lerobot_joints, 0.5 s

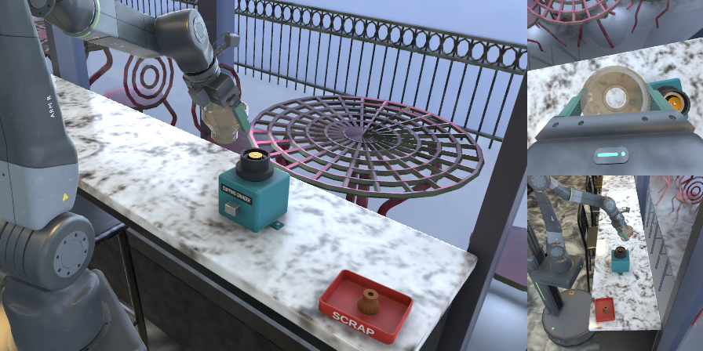R joints -33 9 104 -17 40 34, 488 154 178, 49 9 -87, 18 -98 0, 99. Torso joints 504. Camera -8 -663 574, 52 70 -49, 82 -57 4
{"j1.pos": -33.1, "j2.pos": 9.3, "j3.pos": 103.8, "j4.pos": -17.2, "j5.pos": 40.2, "j6.pos": 33.6, "grip.pos": 90, "t1.pos": 503.9}

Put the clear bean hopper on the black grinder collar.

{"j1.pos": -20.3, "j2.pos": 3.4, "j3.pos": 101.9, "j4.pos": -10.2, "j5.pos": 45.8, "j6.pos": 20.0, "grip.pos": 88, "t1.pos": 503.9}
